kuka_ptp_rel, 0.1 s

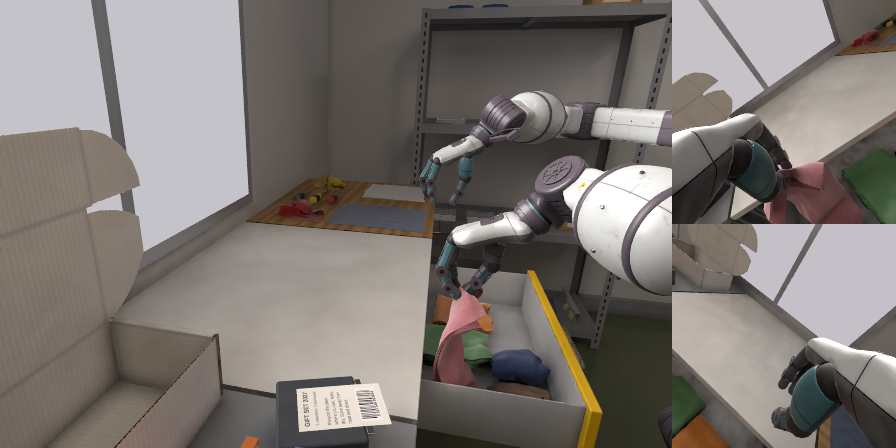R joints 120 64 -85 118 60 -63 50, 743 -237 992, 10 2 -99, 97 20 10, 32, tips 21 32 153, 30 84 155, 6 84 155. L joints 108 54 -82 127 39 -78 74, 699 142 913, 13 0 -99, -99 3 -13, 0, tips 18 -51 151, 30 -70 154, 6 -70 154. Torso joints 376. Base. Camera 769 898 1273, 22 -92 -31, -97 -23 1

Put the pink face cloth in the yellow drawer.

R: GRIP(32.3)
L: PTP_REL {A1 -1.41, A2 0.06, A3 -0.45, A4 0.09, A5 -4.17, A6 0.97, A7 1.24}
